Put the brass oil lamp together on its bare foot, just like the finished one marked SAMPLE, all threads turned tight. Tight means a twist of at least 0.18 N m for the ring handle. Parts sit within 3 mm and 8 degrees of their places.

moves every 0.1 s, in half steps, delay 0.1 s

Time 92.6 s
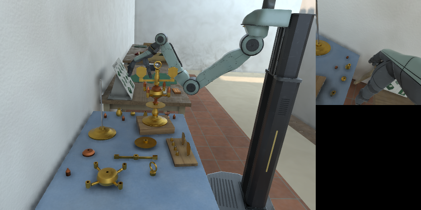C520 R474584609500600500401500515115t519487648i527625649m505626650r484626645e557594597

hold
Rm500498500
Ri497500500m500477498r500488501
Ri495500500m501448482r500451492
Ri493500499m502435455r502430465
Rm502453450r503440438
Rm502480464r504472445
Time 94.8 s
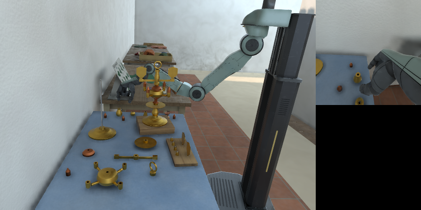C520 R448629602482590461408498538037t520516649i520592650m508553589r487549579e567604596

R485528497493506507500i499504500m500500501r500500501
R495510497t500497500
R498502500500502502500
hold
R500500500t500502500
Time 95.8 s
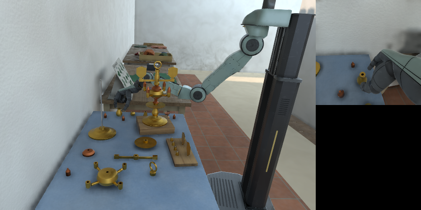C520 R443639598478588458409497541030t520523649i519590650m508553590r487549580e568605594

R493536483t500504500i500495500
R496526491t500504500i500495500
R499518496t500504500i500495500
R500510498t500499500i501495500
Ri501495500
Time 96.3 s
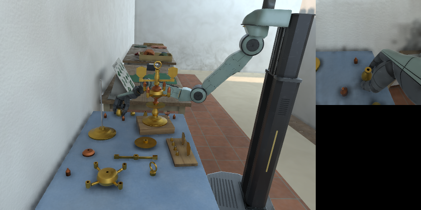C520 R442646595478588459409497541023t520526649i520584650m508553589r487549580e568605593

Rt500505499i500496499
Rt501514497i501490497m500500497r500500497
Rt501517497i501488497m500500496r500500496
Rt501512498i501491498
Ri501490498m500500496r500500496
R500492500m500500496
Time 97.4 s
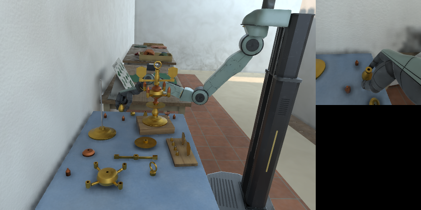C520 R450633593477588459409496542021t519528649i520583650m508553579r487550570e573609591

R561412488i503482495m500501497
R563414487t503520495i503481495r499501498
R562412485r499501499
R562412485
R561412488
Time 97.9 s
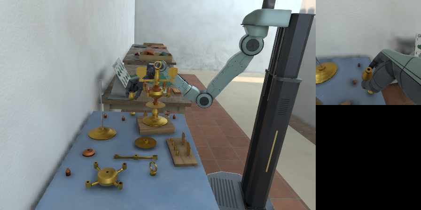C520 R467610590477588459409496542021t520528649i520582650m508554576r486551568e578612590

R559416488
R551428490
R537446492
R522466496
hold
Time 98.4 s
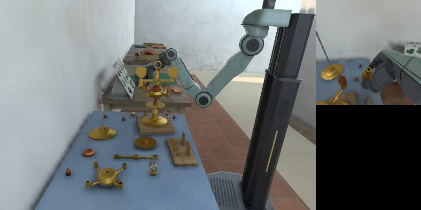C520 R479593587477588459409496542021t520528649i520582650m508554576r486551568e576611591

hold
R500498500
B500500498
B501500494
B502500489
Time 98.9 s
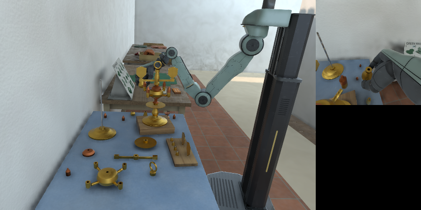C520 R479593588478588459409497542021t520528649i520582650m508554576r486551568e576611591

B502500483
B503500477
R502496502 B504500472
B504500467
R500498502 B505500462
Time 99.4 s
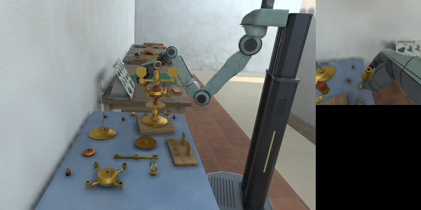C520 R479593605474588461414497550021t520528649i520582650m508554576r486551568e576611599

B506500457
R500498502 B506500453
B507500449
R502496502 B508500445
B508500442
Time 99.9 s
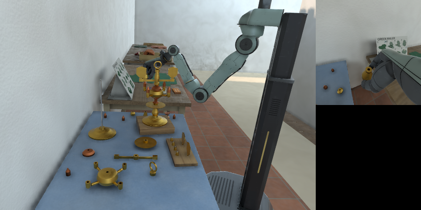C520 R484593637467588467424497565021t520528649i520582650m508554576r486551568e578611613

B508499439
B508499436
B509499435
B509499434
B509499432
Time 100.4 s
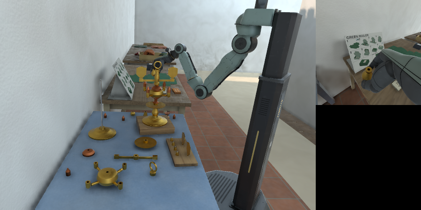C520 R499593677460588475443497582021t520528649i520582650m508554576r486551568e584611631

B509499431
R502498502 B510499431
B509499432
B509499432
B509499434
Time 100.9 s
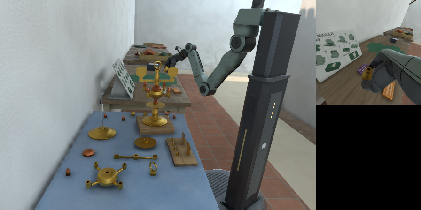C520 R526593715455588487466497594021t520528649i520582650m508554576r486551568e596611648

R502496498 B509499435
B508499437
B508499439
B508499442
B507499446
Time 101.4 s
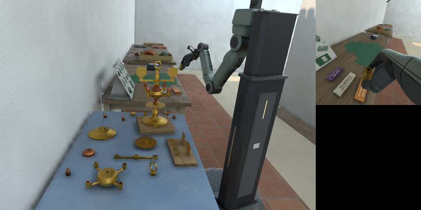C520 R558593742453588498490497599021t520528649i520582650m508554576r486551568e610611660

B507499450
R500498498 B506499453
B505499457
B505500462
R500496498 B505500467
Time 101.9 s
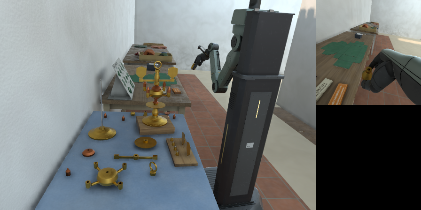C520 R585593756453588506507497600021t520528649i520582650m508554576r486551568e622611666

B504500472
B503500477
B502500482
R498496498 B501500488
R498498498 B500500493
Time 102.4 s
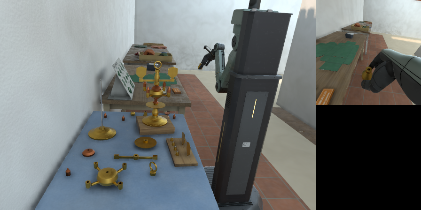C520 R598593761454588510515497599021t520528649i520582650m508554576r486551568e627611668

B498500496
B492500494
B483500489
B474500482
B466500475
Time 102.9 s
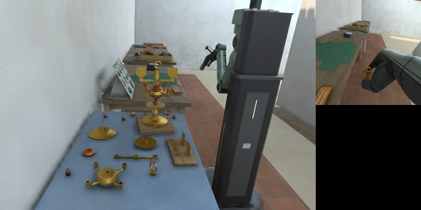C520 R603594755455588511518497598021t520528649i520582650m508554576r486551568e630611662

R503494495 B459501470
B452501466
B447502463
B443502461
R502496498 B441502460
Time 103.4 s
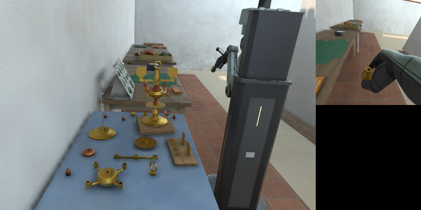C520 R626593730456588517531497595021t520528649i520582650m508554576r486551568e641611635

B440503460
B440503459
B442502462
B445502465
B449502466
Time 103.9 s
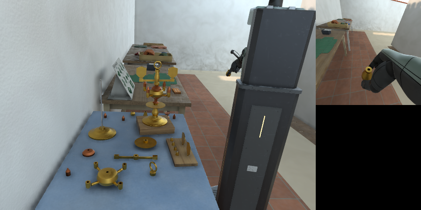C520 R648593698459588524544497590021t520528649i520582650m508554576r486551568e649611601

B454502470
B461502476
B469501482
R496500503 B478501488
B487501492
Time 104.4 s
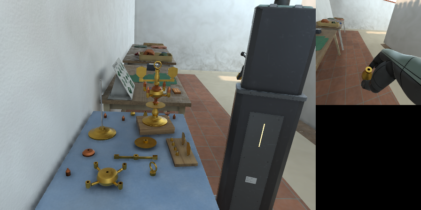C520 R659593676462588527552496585021t520528649i520582650m508554576r486551568e651611580

B494501497
B493501502
B485501506
B475500510
B465500514
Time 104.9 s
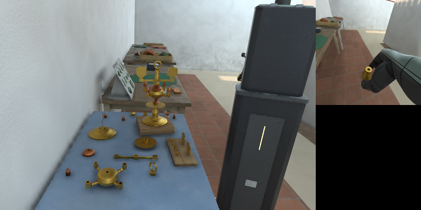C520 R656594670461588526552497586021t520528649i520582650m508554576r486551568e648611573

B457500516
B451500518
B446499520
R500496498 B442499521
B441499521
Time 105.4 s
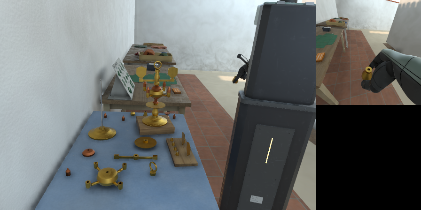C520 R638593644460588524546497589021t520528649i520582650m508554576r486551568e637611547

B442499520
B445499519
B450499518
B456499516
B463499512
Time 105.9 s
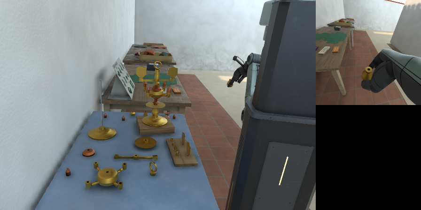C520 R621593616458588522540496592021t520528649i520582650m508554576r486551568e627611520

B472500509
B482500505
hold
hold
hold
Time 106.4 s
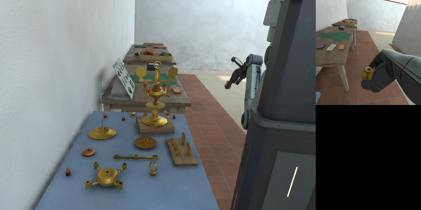C520 R617593608458588521538496592021t520528649i520582650m508554576r486551568e624611511

hold
hold
hold
hold
hold
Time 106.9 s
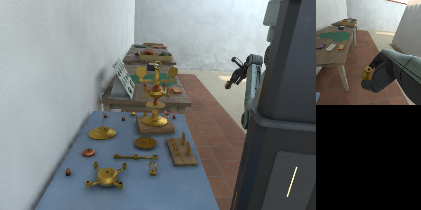C520 R617593608458588521538497592021t520528649i520582650m508554576r486551568e625611512

hold
hold
R481492496500498500500
R456488493500496500500
R428480488500492500500
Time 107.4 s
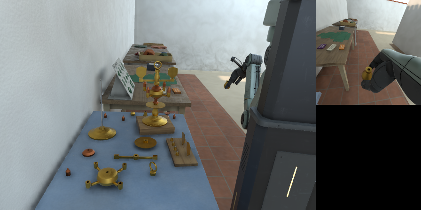C520 R613592607457588520537497593021t520528649i520582650m508554576r486551568e623611512

R407476486500490500500
R401474483500488500500
R401472483500488500500
R401472483498488500500
R399474484498488500500
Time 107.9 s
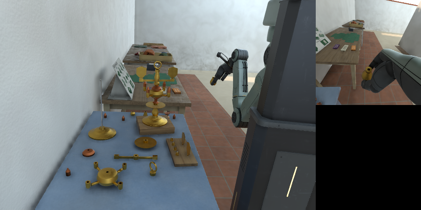C520 R586586603456588515527497596021t520528649i520582650m508554576r486551568e611609515

R399474484500488500500
R399472484500488500500
R399474486500488500500
R399472486500488500500
R401472485498490500500
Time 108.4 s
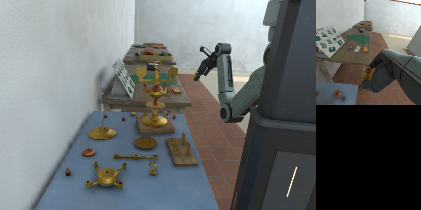C520 R558579599455589510516497599021t520528649i520582650m508554576r486551568e596604519

R399472484498490500500
R399474484500488500500
R401472483500488500500
R401472483498488500500
R400472481498488500500
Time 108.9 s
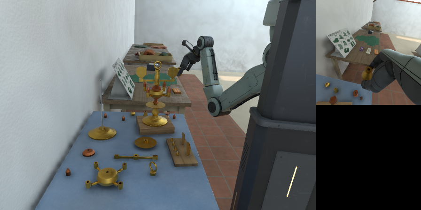C520 R530572594455589504506499600021t520528649i520582650m508554576r486551568e580596521

R400474481498488500500
R400474479498490500500
R402476479498490500500
R402476479500488500500
R402478477500488500500
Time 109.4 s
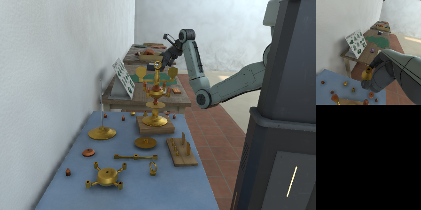C520 R502566588456590497495501600021t520528649i520582650m508554576r486551568e564586521

R401480475498490500500
R400482471498490500500
R402482469500490500500
R403484464500490500500
R406486458500490502500
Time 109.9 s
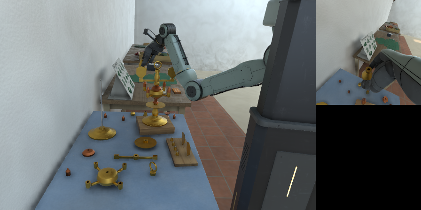C520 R474562580458590491485503599021t520528649i520582650m508554576r486551568e549575517

R410490449500490502500
R417494441502490502500
R423496432503490504500
R432500424503490504500
R441504418503492504500
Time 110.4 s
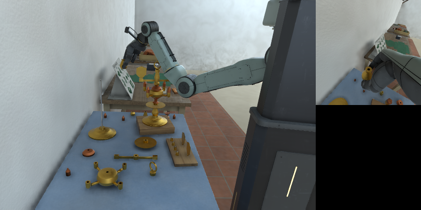C520 R451561562458590488475502597021t520528649i520582650m508554576r486551568e539571507

R449506418503492505500
R460506433
R476504454500496502500
R489500478
hold
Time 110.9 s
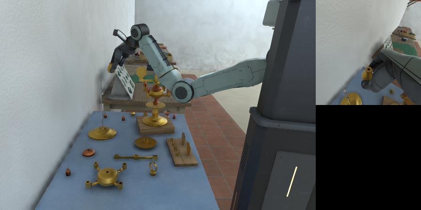C520 R441563547457589487470499596021t520528649i520582650m508554576r486551568e535573498

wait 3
R502496500
hold
hold
R492498479500498502500
R477500458502496502500
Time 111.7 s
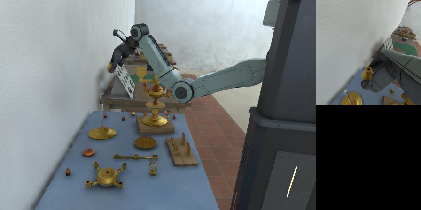C520 R441563547457589487470500595021t520528649i520582650m508554576r486551568e535573497

R465504438503494504500
R461508428503494504500
R470514441502494502500
R480514461500496502500
R493508483
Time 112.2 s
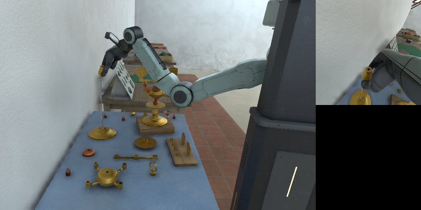C520 R432566531455588486465497594021t520528649i520582650m508554576r486551568e532576488

R499500496
hold
hold
R502504500502500498500
R502510500501500494500
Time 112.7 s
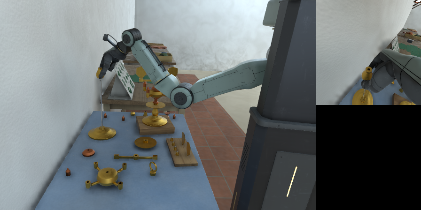C520 R431567529456589486465497594021t520528649i520582650m508554576r486551568e532576488

R502512500
R502512502
R502520502
R502528500
R502540500
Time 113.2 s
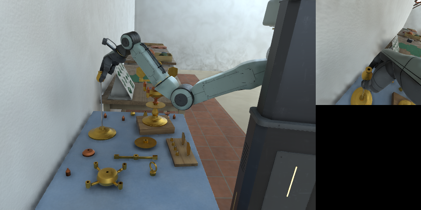C520 R432573530457589486465498594021t520528649i520582650m508554576r486551568e534578487

R502554500
R502574500
R502588500
R502594500
R502596500
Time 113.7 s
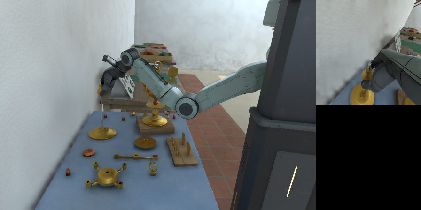C520 R432595530458590486465498594021t520528649i520582650m508554576r486551568e541589485

R502596500
R502596500
R502596500
R502594500
R502586500
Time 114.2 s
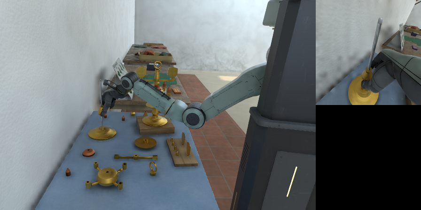C520 R432622530458590486465498594021t520528649i520582650m508554576r486551568e548598482

R502574500
R502552500
R502530500
R502512500
hold
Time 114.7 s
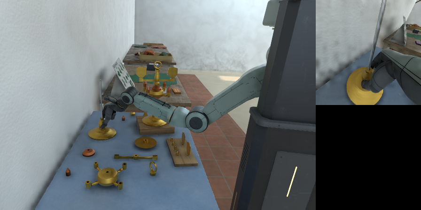C520 R432636530457589486465498594021t520528649i520582650m508554576r486551568e550600481

hold
R500498500t501517496i502483496
Rt500505500i500498501m500500502
Rt500489503i500515503m500499506r501499503
Rt500472502i499535500m500498509r501499506
Rt499467499i500539497m500499510r500500508
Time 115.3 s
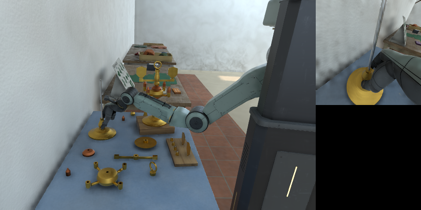C520 R432635530457589486465497594030t520523651i520591652m508553580r486551569e550600481

Rt500474498m500501508r500499507
Rt500483496m500501505r500499506
Rr500498504
hold
R509500502500498500500t500506501i500497501
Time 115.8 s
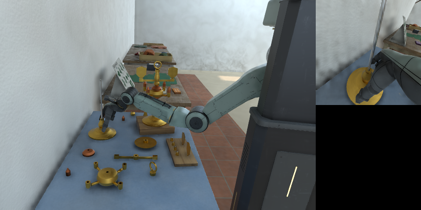C520 R432636530457589486465498594081t520488648i520624649m508553590r487549579e550600481

R524496509500492500500t500510501i500493501
R547490511500486500500t500513501i500490501
R569488507500480500500t500512500i500490500
R580488492500474500500t500511500i500491500
R584488471500470500500t500510499i500490500
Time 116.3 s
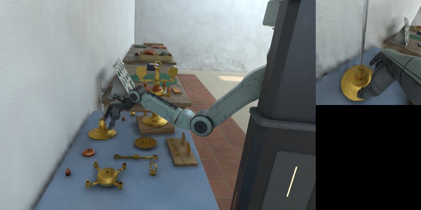C520 R444634531459590482454497589060t520503649i520612650m508553590r486548580e562609482

R585494456500468500500t500510494i500489498
R585504454500468500500t501511486i500489492
R585508458498466502500t502511482i501490487
R589506464495466503500t501506487i502491483
R589504468492466502500t501506493i502491488
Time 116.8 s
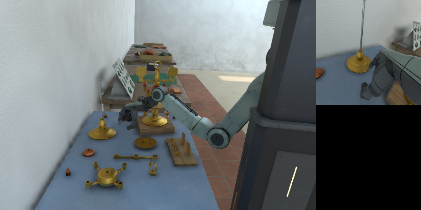C520 R468633520465589471430495571033t522521633i521594639m508553590r486548580e582619477

R586506470494464501500t501507498i502491494
R580516474494466501500t501504499i501496499
R571528478494470501500t500501500i500496500
R556532483496476501500
R539528490496482499500t500501500
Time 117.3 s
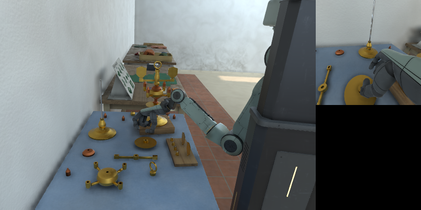C520 R490638512473587459412496548023t522527629i523584630m508553590r486548580e595624474

R522518498496488499500t500501499
R510508500t500503499i500497499m500500498r500500498
Rt500502500i500501500m500499500r501500500
Ri500501500r500500501
Rm500500501r500500501
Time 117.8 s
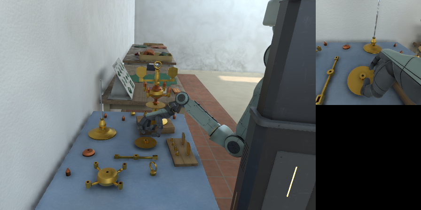C520 R494641511477586455409497542019t522529629i523583630m508552590r487548580e597624474

hold
R500502500
hold
R500502500
hold
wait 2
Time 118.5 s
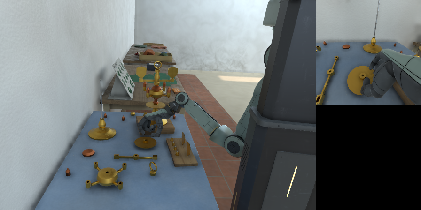C520 R494641511477586455409497542019t522530629i523583630m508553590r487548580e597624474

R494508491
R488516482
R487518474
R489516474
R495518485
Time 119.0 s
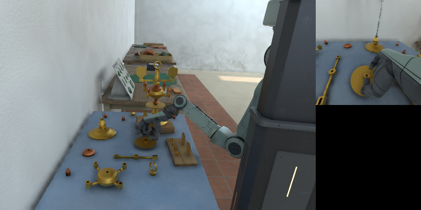C520 R491645506477586455409497541019t522530629i523583630m508553590r487548580e597624472

R499520494
R500514500
R500508500
hold
hold
R500502500t499504500i500497500
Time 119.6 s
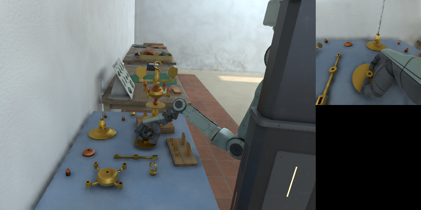C520 R491648506477586455409497542019t523530629i523583630m508553590r487548580e598625471

R500504500t500505500i501495500
hold
Ri500495500
Ri500495500
Rt499501500i500495500
Rt499502500i501495500
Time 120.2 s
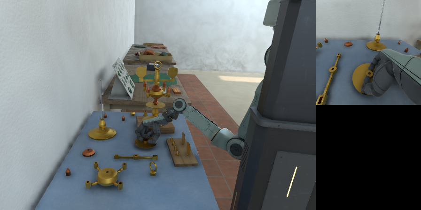C520 R491648506477586455409497542010t523535628i524575631m508553590r487548580e598625471

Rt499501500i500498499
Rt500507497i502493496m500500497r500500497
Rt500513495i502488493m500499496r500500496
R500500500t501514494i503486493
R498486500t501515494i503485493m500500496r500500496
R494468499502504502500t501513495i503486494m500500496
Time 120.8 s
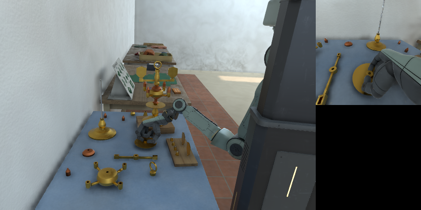C520 R491647506477586455409498542007t523536628i525574631m508552585r487548575e598625471

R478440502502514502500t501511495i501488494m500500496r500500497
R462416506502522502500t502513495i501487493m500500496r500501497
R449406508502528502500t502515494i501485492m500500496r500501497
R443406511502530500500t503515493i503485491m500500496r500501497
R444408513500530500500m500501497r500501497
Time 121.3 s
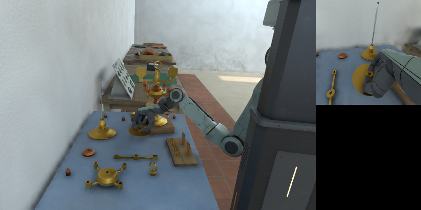C520 R480627508468587463420496560000t523543626i525565627m508552578r487549570e588622474

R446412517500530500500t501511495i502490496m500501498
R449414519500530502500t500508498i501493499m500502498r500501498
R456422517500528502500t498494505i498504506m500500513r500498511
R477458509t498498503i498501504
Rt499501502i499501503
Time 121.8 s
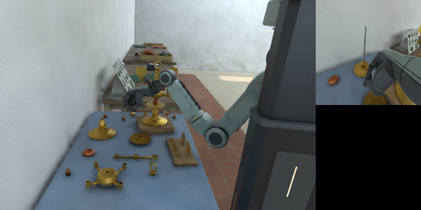C520 R467606512459587471437496577000t523544628i525564630m508552587r487548577e572615478

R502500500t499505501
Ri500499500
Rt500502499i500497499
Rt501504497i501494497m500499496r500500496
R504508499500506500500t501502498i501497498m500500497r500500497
